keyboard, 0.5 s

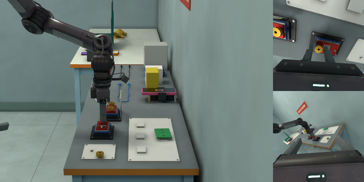R -376 402 1117, 72 7 69, 60 44 -67, 110. L -126 599 1617, 0 100 0, 14 0 -99, 34. Base. Camera 651, 0 29 96, 100 0 0

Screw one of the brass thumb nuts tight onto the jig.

L> q59
